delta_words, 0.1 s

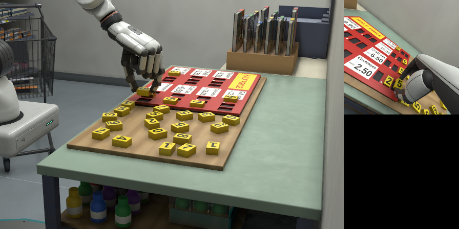R -72 394 1391, 4 100 -1, 96 -4 -29, 18, tips 21 39 176, 22 94 178, 9 63 91, -14 60 81, -31 58 74. Base. Camera 1319, 1 33 95, 100 -2 0

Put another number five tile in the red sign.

R left 1 down 8 close 15t500506498i501494498m500500501r500500500l501499501 B500500500
